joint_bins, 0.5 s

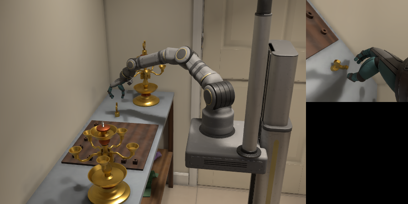R joints 58 65 42 58 -28 33 -31, 590 -336 111, 0 -13 -99, 100 0 0, 42, tips 12 12 104, 20 67 105, 6 66 105. Torso joints 491. Base. Camera 77 1316 857, 17 -89 -42, -98 -18 -2

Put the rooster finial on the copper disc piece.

128 128 127 130 128 126 128 133 128 128 128 128 128 128 128 128 128 128 128 128 128
